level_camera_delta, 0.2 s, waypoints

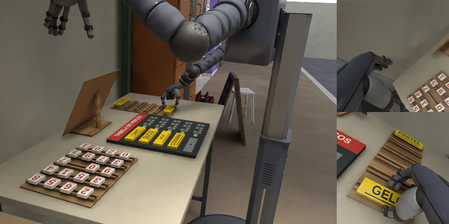R 35 450 1466, -6 98 -21, -96 0 29, 42, tips 15 18 125, 24 75 126, 7 75 125, -10 40 66, -22 39 59. L -264 53 817, 0 100 0, 90 0 -44, 96, tips 15 12 123, 21 -106 124, 4 -106 125, -13 -107 122, -28 -104 102. Base. Camera 1344, 2 32 95, 100 -6 0

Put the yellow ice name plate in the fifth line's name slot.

R500513500500500500499t500500500m500499500r500500500l500500500 L500500500 B500500500
